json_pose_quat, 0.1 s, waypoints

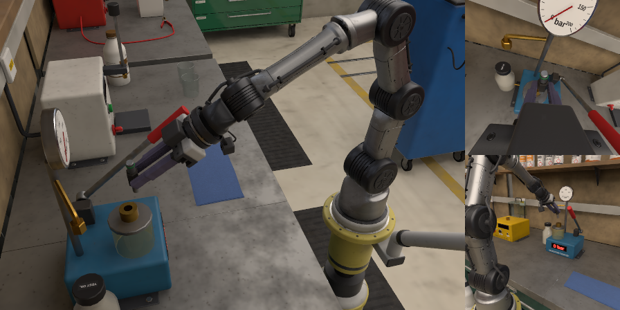R 512 46 283, 78 -13 -61, 1 -98 22, 21. Camera 489 659 781, -19 -77 -61, -97 24 0
{"arm": {"position": [0.512, 0.046, 0.283], "rotation": [0.096, 0.897, 0.052, 0.429], "gripper": 0.021}}

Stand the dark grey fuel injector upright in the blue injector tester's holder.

{"arm": {"position": [0.519, 0.044, 0.279], "rotation": [0.073, 0.897, -0.021, 0.436], "gripper": 0.000}}
